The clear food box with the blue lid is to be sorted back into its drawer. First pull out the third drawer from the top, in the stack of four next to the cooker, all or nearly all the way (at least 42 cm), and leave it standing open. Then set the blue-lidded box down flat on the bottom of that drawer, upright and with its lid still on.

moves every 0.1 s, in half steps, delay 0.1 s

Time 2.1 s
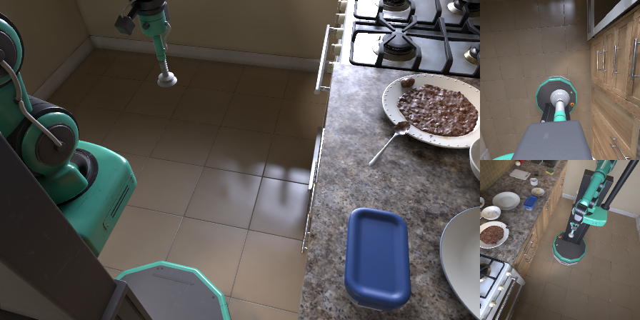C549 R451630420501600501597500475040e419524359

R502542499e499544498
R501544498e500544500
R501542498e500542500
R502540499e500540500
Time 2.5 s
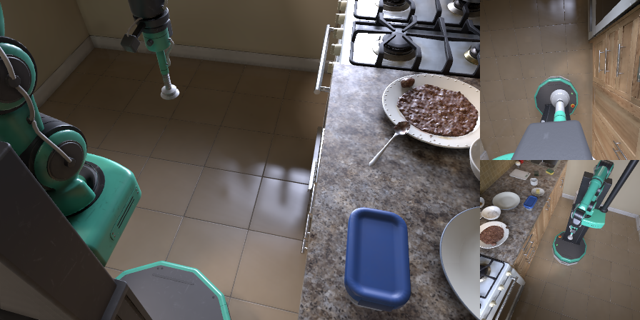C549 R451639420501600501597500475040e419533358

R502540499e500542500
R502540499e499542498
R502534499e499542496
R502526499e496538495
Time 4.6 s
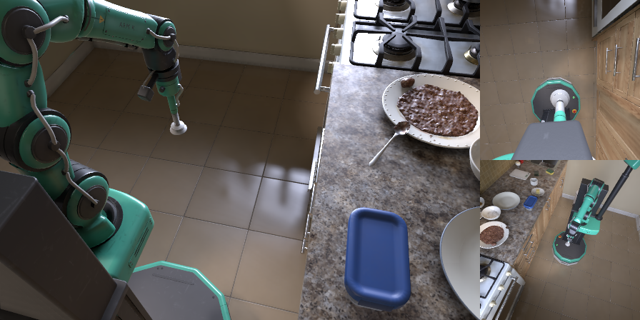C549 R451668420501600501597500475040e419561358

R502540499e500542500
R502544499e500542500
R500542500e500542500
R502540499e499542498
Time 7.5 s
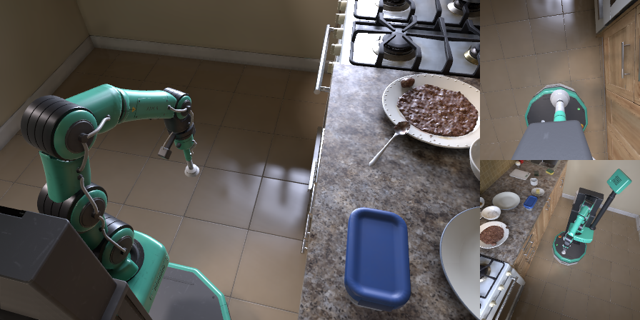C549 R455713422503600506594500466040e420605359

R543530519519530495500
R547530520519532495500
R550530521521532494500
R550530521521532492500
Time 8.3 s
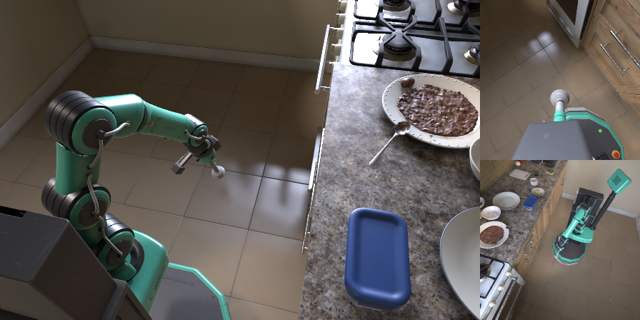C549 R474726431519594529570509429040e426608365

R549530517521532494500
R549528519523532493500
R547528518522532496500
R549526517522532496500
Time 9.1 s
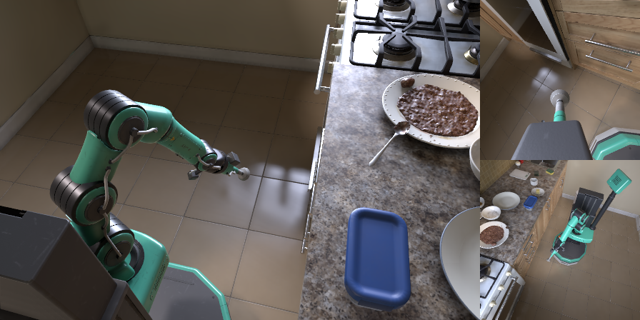C549 R495737438542580543532531410040e437617375

R546524514521532494500
R546524514521532492500
R548524514521532492500
R548524514523532492500
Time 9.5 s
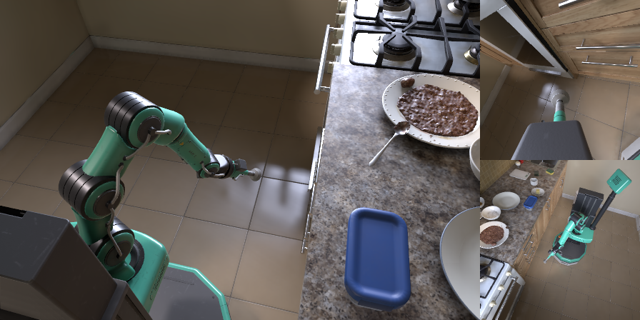C549 R504743441556572542513543411040e442624383

R546522514523532492500
R545522512523532492500
R547520512523532492500
R544520510522532490500
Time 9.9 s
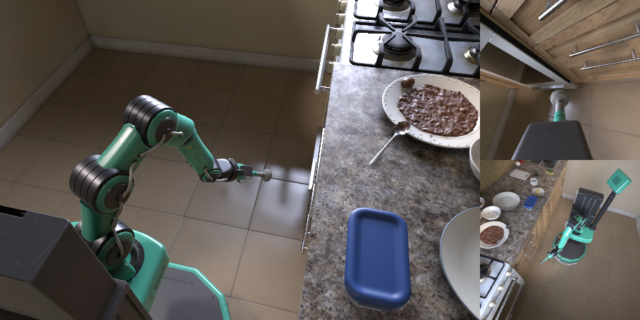C549 R514747444569561539495557418040e447634391

R545518512522530490500
R544520510522530490500
R544518508522530490500
R541518507522530490500
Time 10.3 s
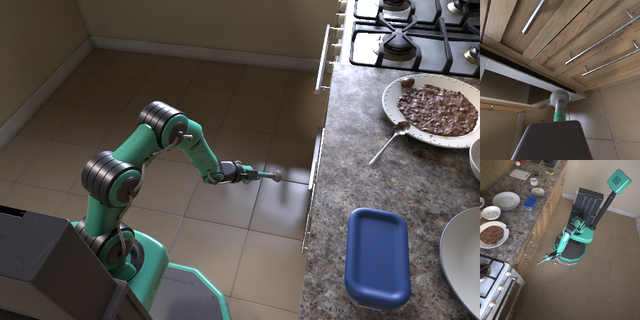C549 R523752446581551531483570430040e450645399

R541516507524530489500
R539514506525528487500
R537512506525528487500
R537512504525528487500
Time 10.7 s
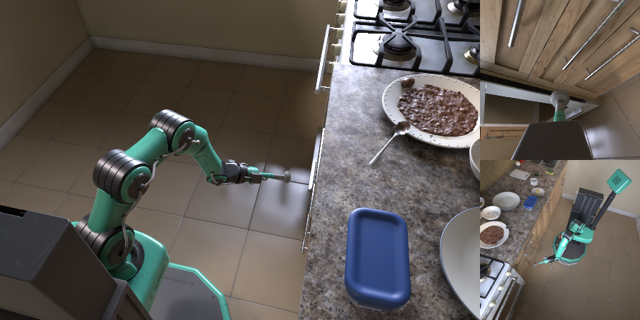C549 R532755448590539521476582448040e452657405

R537510504525528487500
R534510501525526487500
R532508501525526487500
R527508501525526487500
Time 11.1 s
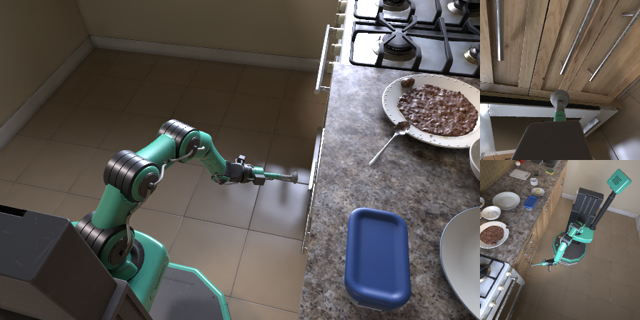C549 R539757448596528508476592469040e453669409

R525506501527524486500
R522504498527524486500
R520502496526524488500
R515502496522520490500
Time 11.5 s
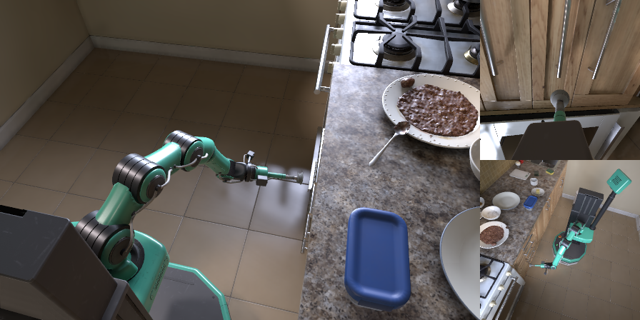C549 R544759448598518495481598491040e453682412

R512500497518516491500
R507500496513510494500e491540490
R503500497509508495500
R501498496505504496500
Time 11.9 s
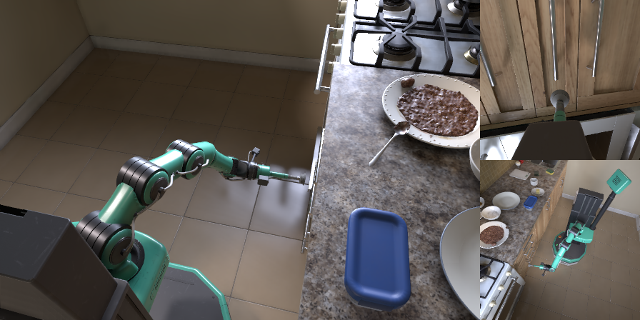C549 R545759448598514487486599503040e451690411

hold
hold
R500500500
hold
R502500499
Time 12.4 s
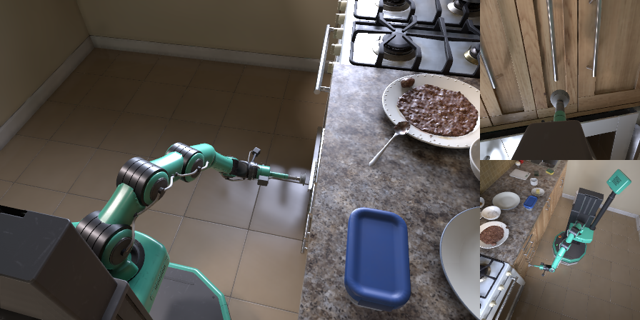C549 R545759448598514487487599503040e451690411

R515500500
R529502500
R548504499
R560504498
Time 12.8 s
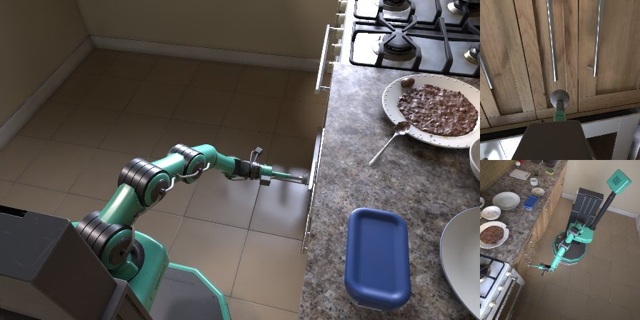C549 R550759448598514487487599503040e454693410

R559504494
R550502492
R538500493
R527498494
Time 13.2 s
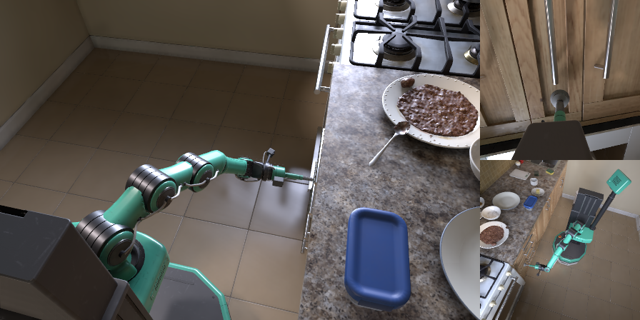C549 R561760447598514487487599503040e458699407

R521498494
R517498495
R512498497
hold
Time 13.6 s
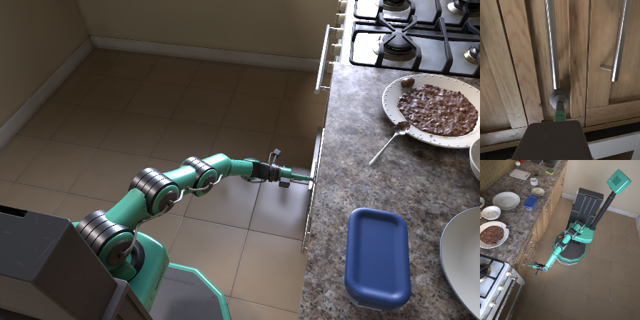C549 R565760446598514487487599503040e460701406

hold
R501498498501500502460
hold
hold
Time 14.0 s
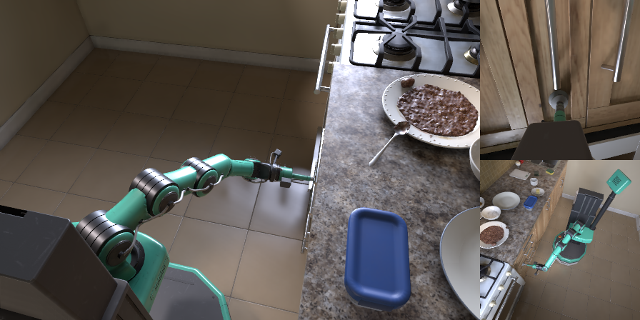C549 R565760446598514487486599503040e460700406

hold
hold
hold
hold
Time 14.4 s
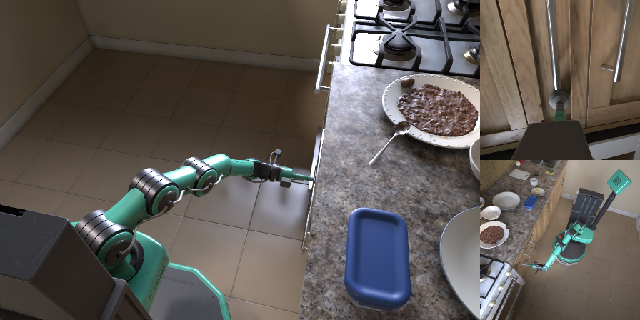C549 R565760446598514487486599503000e460701406

hold
R494498500
R484498502
R472498504
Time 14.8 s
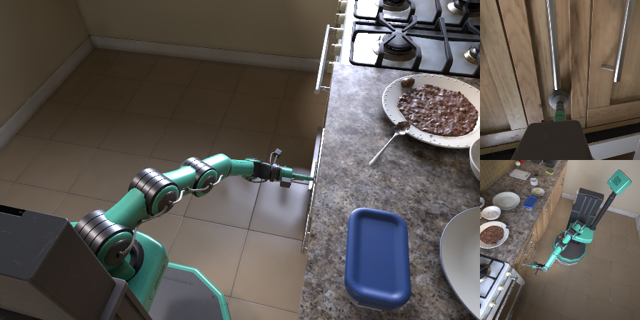C549 R565760446598514487486599503000e460700406

R462498507
R446498509
R433498513
R423498516
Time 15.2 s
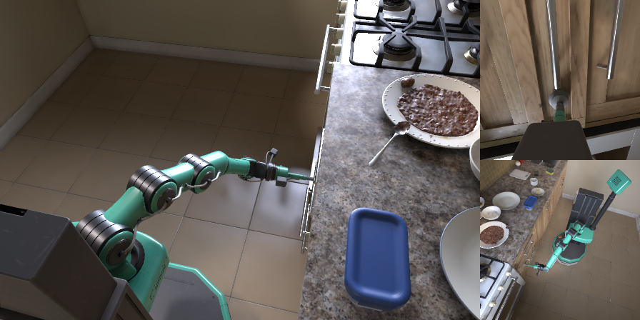C549 R558760448598514487486599503000e456696409

R418498519
R408498522
R400498522
R394498524
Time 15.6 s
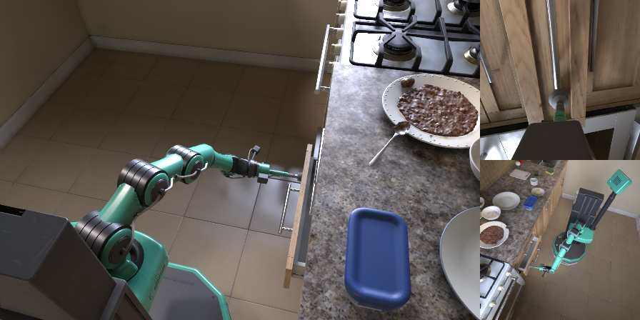C549 R540760452598514487486599503000e447692413

R394498524500500500500
R394496524
R394496524
R394496524
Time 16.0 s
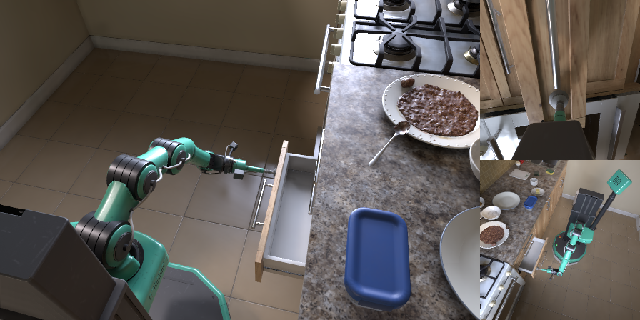C549 R518760458598514487486599503000e435689418

R396496523
R394496524
R394496524
R394496524
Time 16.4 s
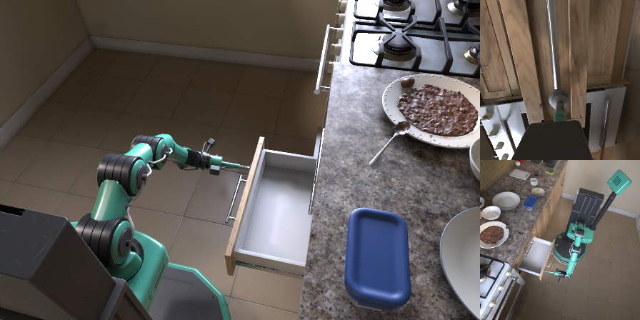C549 R496760463598514487486599503000e422690421

R394496524
R394496524
R396496523
R405496523
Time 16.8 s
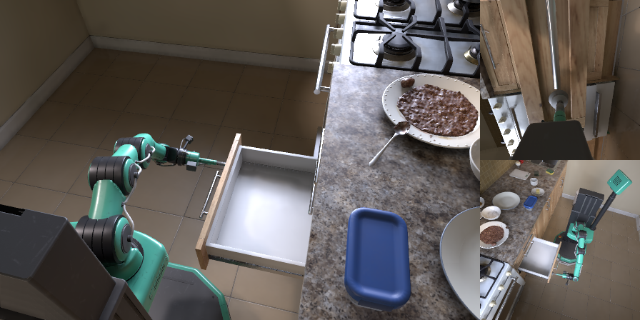C549 R475760468598514487486599503000e409694422

R414496520
R428496516500498500500
R437496514
R453496511
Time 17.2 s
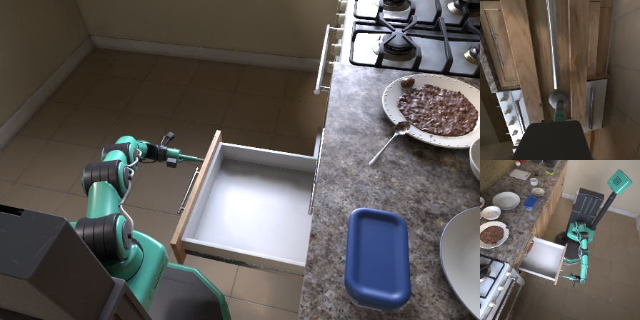C549 R458760473598514487486599503000e401700421

R463496508500498500530
R473496506
R476496505
R481496505
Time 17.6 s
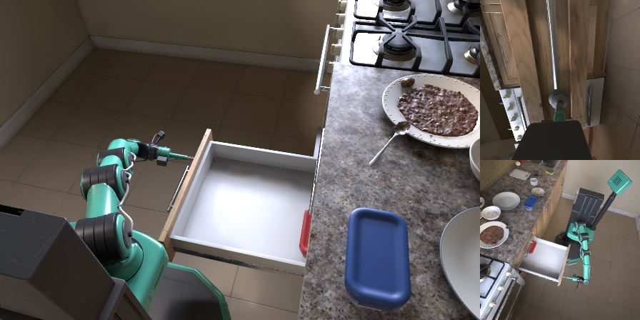C549 R450760474598514487486599503040e397703420

R481498505
R479500506
R477500507
R477498507
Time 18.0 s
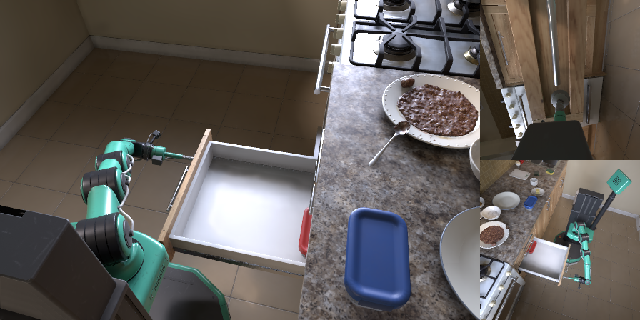C549 R445760476598514487486599503040e395707420

R480498504
R490498501
hold
hold
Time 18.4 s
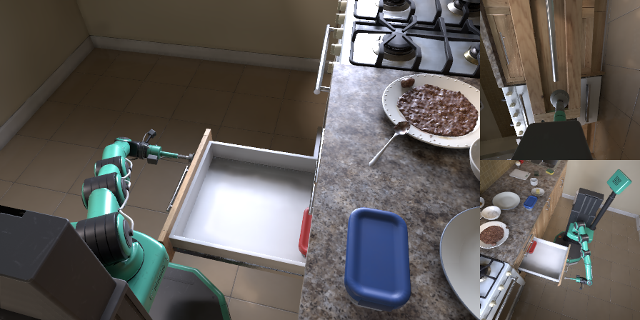C549 R442760477598514487486599503040e394710419

hold
hold
R501496498
R503496495
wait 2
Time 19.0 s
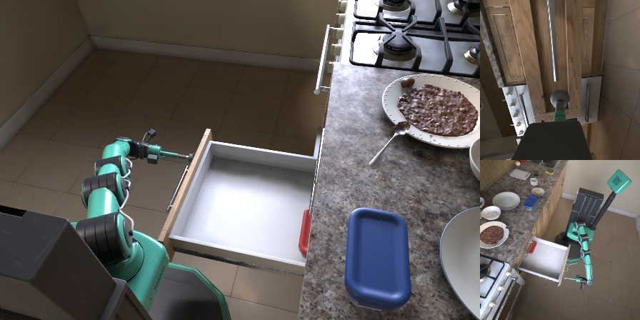C549 R442760476598514488486599503040e394709419

hold
hold
R500494500e501510496
R500488500e501504496
R501482498e499492498
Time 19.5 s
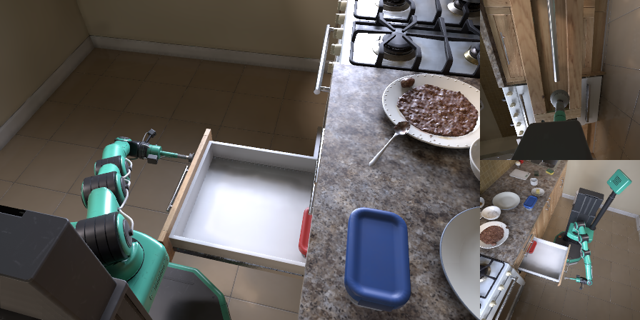C549 R442759477598514487486599503040e394709418

R501474498e500480500
R501468498e500472500
R501462498e499464502
R501456498e499454502
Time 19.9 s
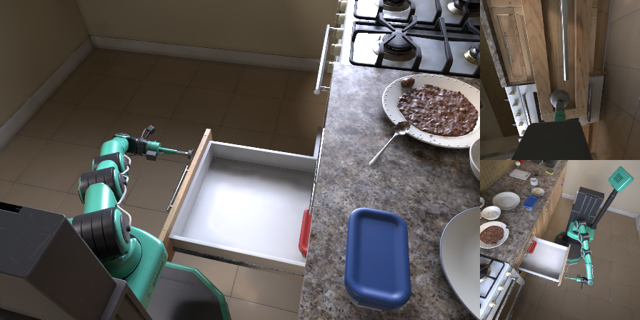C549 R442753476598514487486599503040e394703419

R501448498e499448502
R501444498e499444502
R501446498e499448502
R501450498e499454502
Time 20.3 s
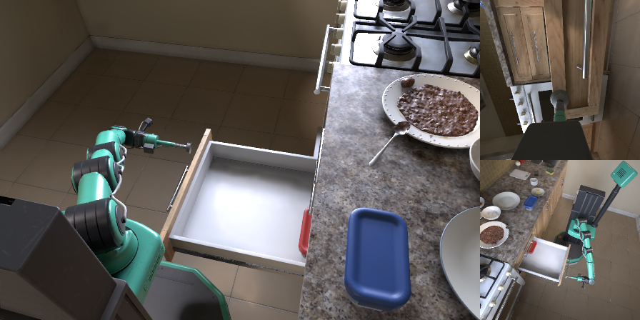C549 R442742476598514487486599503040e394691419

R501454498e500460500
R501452498e498458501
R501452498e498458501
R501452498e498456501
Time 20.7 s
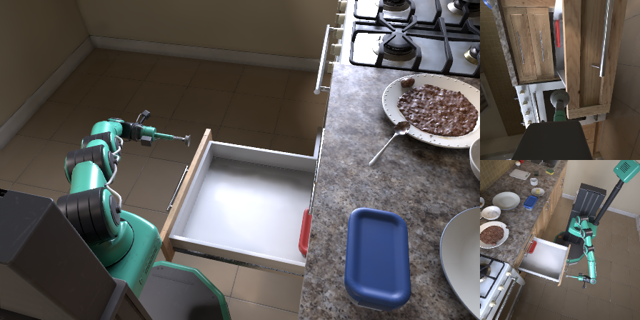C549 R442732477598514487486599503040e394682419

R501454498e498458501
R501456498e498460501
R501458498e498462501
R501458498e498464501
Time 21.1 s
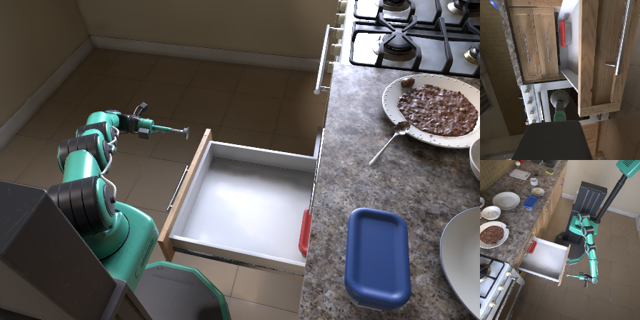C549 R442723476598514487486599503040e394673419

R501458498e498462501
R501456498e498462501
R501456498e498462501
R501456498e498462501
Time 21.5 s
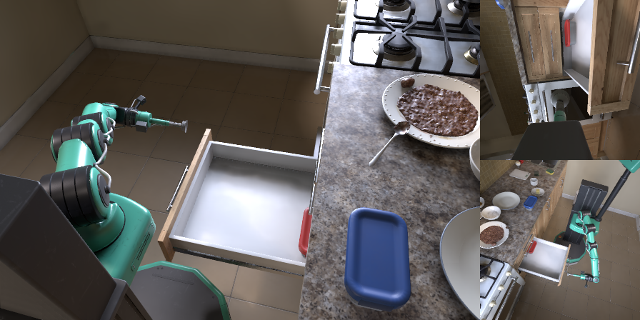C549 R442715477598514487486599503040e394664419

R501458496e498462501
R501454498e498458501
R501454498e498460501
R501456498e500462500
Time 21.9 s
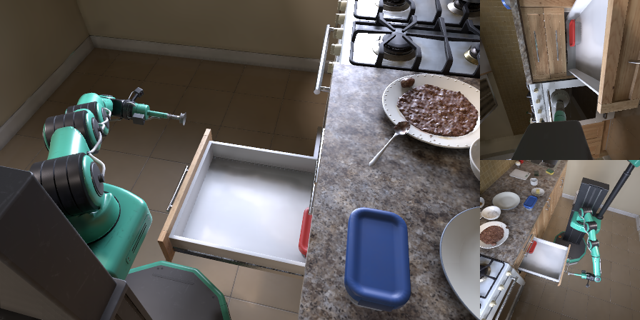C549 R442706477598514487486599503040e394655419

R501456496e498460501
R501454498e498460501
R501452498e499458502
R501456498e500462500
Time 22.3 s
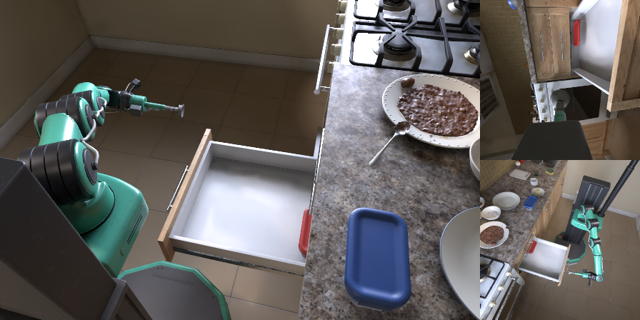C549 R442697476598514487486599503040e394646419

R501456498e498460501
R501458496e498464501
R501456498e498462501
R501456498e498462501
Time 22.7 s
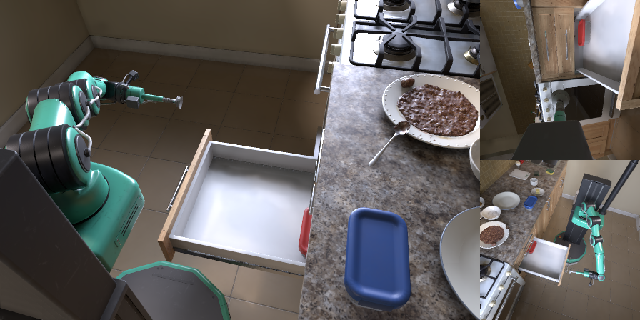C549 R442688476598514487486599503040e394637419

R501456498e498462501
R501458498e498462501
R501462496e498464501
R501462498e500466500
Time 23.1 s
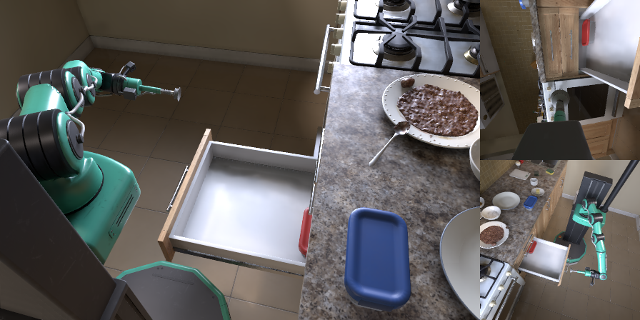C549 R442680476598514487486599503040e394629419

R501460498e500466500
R503460497e500466500
R501460498e500466500
R501462498e498468501
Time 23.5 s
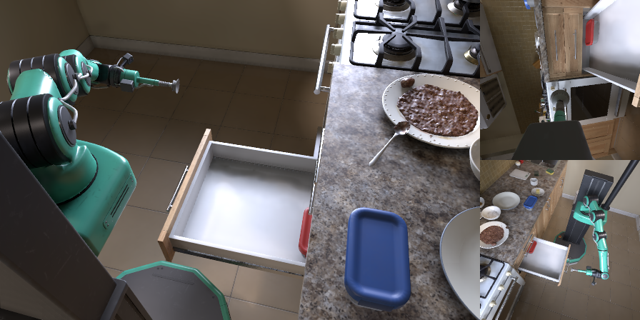C549 R442672477598514487486599503040e394621419

R501464496e498470501
R501466496e500472500
R501470496e499480498
R501476498e501488496
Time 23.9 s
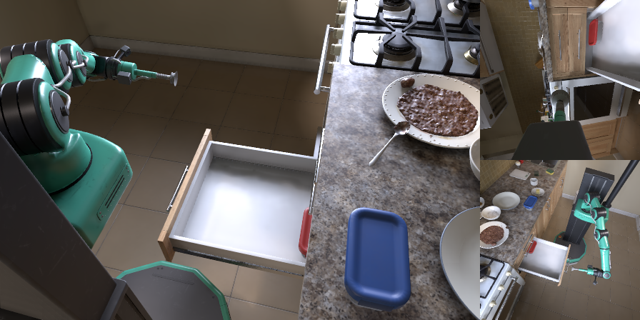C549 R442666476598514487486599503040e394615419

R501484498e501494498
R503492497e500498500
Re499500502
Re500500500
hold
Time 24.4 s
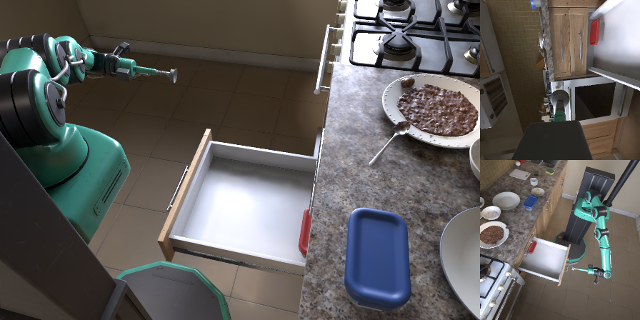C549 R442664476598514487486599503040e394614418

hold
R503494497498498501500
R507492494494498502500
R513486488489496505500
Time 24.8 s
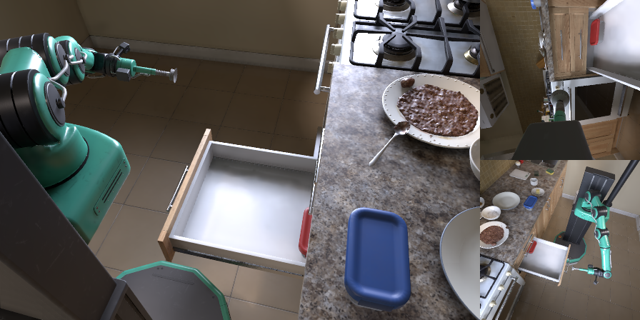C549 R442663477598514488486599502040e394612419

R519484480483494507500
R526474468481494507500
R534472451477494508500
R541464439476492511500
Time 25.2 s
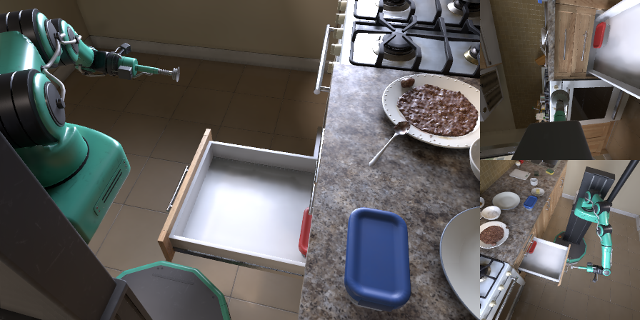C549 R447660472598517490482598489040e396594419

R548462426476492511500
R554458418478494510500
R558458413479494512500
R560458410480496512500
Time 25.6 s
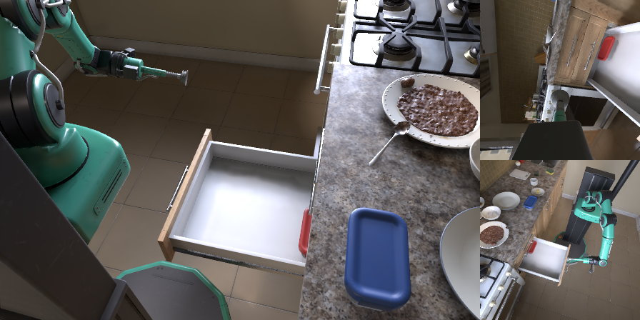C549 R457653456597523494476593472040e401570413

R562460410480496512500
R562462412483494513500
R562464412483494513500
R564468409483496513500
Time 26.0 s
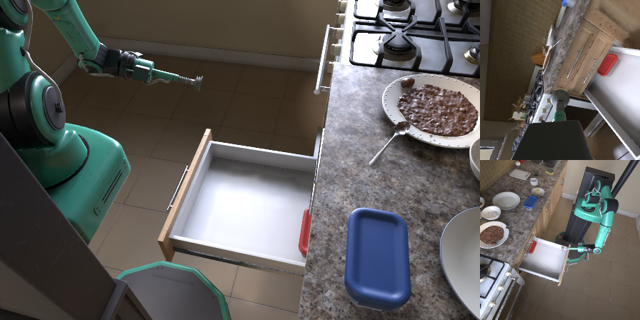C549 R469645438595531495470586458040e410552402

R564468409483496515500
R564470409485494515500
R563472407486492516500
R564476405486492516500
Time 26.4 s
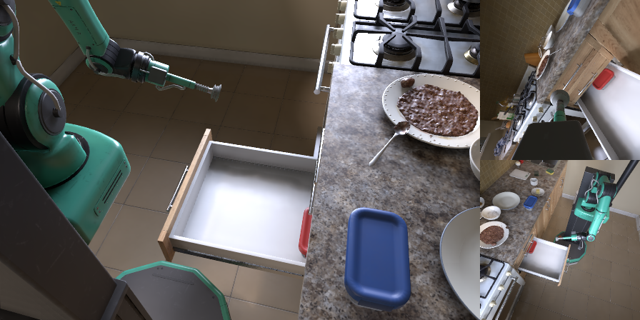C549 R482639419591541496463577447040e419537387

R563478407487494518500
R561482408487492518500
R561484406487490520500
R559488406487490520500
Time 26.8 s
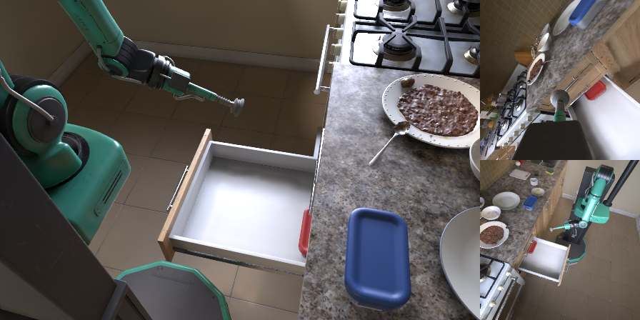C549 R495635399585552497458566438040e424526368

R556490411489490520500
R556492418490490522500
R557494421490488522500
R561492420490488522500
